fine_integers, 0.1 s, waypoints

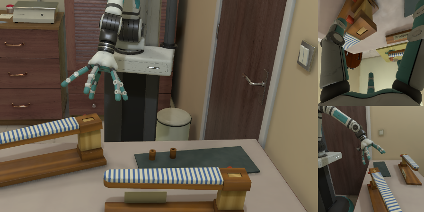R 660 -17 1066, 52 -8 -85, 79 42 45, 158, tips 0 -90 147, 112 -37 129, 53 73 147, -53 73 147, -112 -36 129. Base. Camera 1856 264 1629, -90 -5 -44, -9 99 6
66025,-1747,106632,14287,21925,3115,15810,0,-8999,14653,11240,-3663,12900,5305,7298,14672,-5285,7305,14657,-11232,-3647,12914,0,0,0

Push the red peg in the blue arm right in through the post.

71412,1220,104431,14358,22027,3108,15810,0,-8988,14658,11246,-3669,12891,5306,7286,14679,-5275,7300,14664,-11206,-3603,12944,-1,-77,-1
